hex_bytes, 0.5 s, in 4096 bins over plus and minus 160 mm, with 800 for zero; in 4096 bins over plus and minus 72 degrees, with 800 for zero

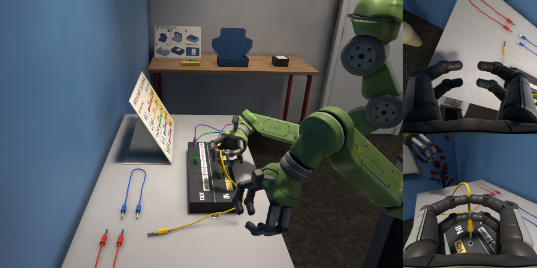R 77 517 913, -45 14 -88, -89 -1 45, 0, tips 18 -8 131, 18 6 132, -18 8 130, -18 -9 130. L 113 468 560, -49 87 2, -40 -25 88, 23, tips 18 20 130, 18 -20 130, -18 -20 131, -18 20 131. Base. Camera 678, 1 43 90, 100 -3 0

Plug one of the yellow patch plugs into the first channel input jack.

7E3804803800800800FFF800800800800800800800800800800800800800800800800800800D03800800800800800800800800800800800800800800800
